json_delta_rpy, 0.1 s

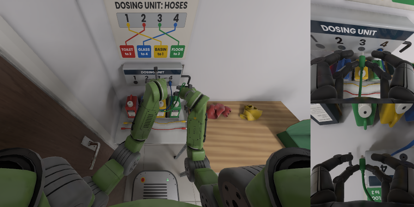R 587 -182 370, 84 -2 -54, 5 100 4, 37, tips 18 -27 131, 18 27 131, -18 15 144, -18 -14 144. L 599 -20 420, 84 -7 -54, -2 -100 10, 37, tips 18 27 131, 18 -26 131, -18 -14 144, -18 14 144. Base. Head 0 52. Camera 107 -1 841, 62 0 -79, 0 -100 0

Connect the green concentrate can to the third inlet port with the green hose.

{"right": {"position": {"x": 0.7, "y": 2.9, "z": -20.7}, "rotation": {"roll": 0.1, "pitch": 3.6, "yaw": -0.2}, "grip": 0.29}, "left": {"position": {"x": 1.3, "y": 0.3, "z": -8.0}, "rotation": {"roll": -0.2, "pitch": 1.2, "yaw": 0.2}}}
